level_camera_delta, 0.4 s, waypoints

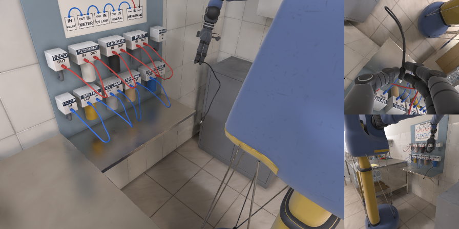R 174 501 1275, -20 97 -15, -2 -15 -99, 7, tips 0 -15 176, 15 14 178, -15 15 178. Base. Camera 1644, 3 57 82, 100 -4 0

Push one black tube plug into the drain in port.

R411428578487553507493t500514494i500489496m500487495
